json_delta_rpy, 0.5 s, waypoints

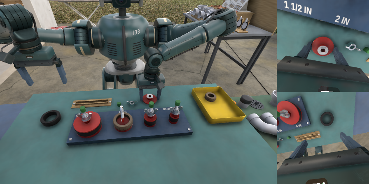R 389 -290 171, 0 0 -100, -1 -100 0, 110. L 349 106 16, 0 0 -100, 0 -100 0, 71. Base. Camera 837 -4 473, -76 8 -65, 10 99 1

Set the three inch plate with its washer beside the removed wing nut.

{"right": {"position": {"x": -0.1, "y": 0.0, "z": 0.1}, "rotation": {"roll": -0.1, "pitch": -0.1, "yaw": 0.0}}, "left": {"position": {"x": -0.1, "y": -0.1, "z": -2.8}, "grip": 0.79}, "base": {"forward": 0.1, "left": 0.0, "turn_left": 0.0}}
